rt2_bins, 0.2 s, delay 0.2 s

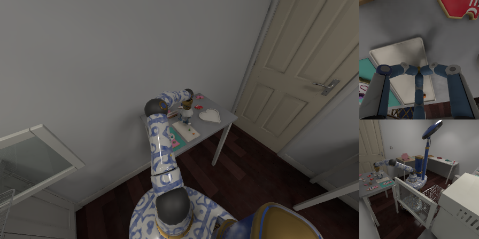R 297 -519 23, 0 0 -100, -93 -38 0, 7, tips 0 -12 133, 10 6 133, -10 6 133. Base. Head -58 43. Camera -16 80 678, 39 -63 -68, -85 -53 0

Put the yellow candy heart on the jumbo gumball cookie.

0 130 136 132 128 128 164 255 128 128 128 128 128 128 128 128 128 128 128 128 128 128
